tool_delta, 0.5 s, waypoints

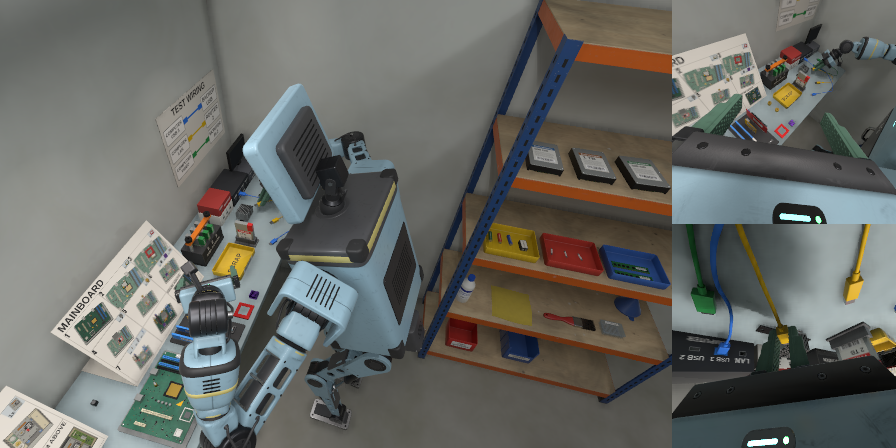R -273 1124 1216, -46 83 -31, 57 1 -82, 14. L -279 767 548, -29 50 82, 94 -2 35, 110. Base. Camera 1174, 4 72 70, 100 -5 0

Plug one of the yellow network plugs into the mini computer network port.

R477465514536501559486 L500500500 B500500500
